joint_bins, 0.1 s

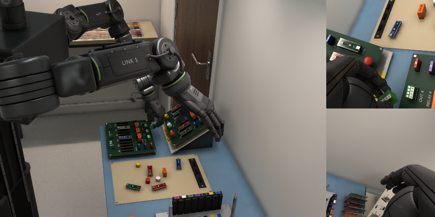R joints 122 34 -112 104 79 -67 73, 559 -100 502, 0 0 -100, 100 0 0, 81, tips 13 -10 103, 18 89 104, 3 90 105, -11 90 102, -24 88 86. L joints 46 84 -106 95 44 -8 38, 306 467 86, -21 4 -98, -96 19 22, 9, tips 13 -28 105, 20 -49 106, 5 -49 105, -8 -34 50, -18 -34 45. Torso joints 922. Base. Camera 640 -829 1020, -19 82 -54, 97 24 3

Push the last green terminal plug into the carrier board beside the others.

128 128 128 128 128 128 128 255 128 128 128 128 128 128 128 128 128 128 128 128 128 128 128 103 130 147 127 63 124 206 0 128 128 128 128 128 128 128 128 128 128 128 128 128 128 128 128 128 128 128
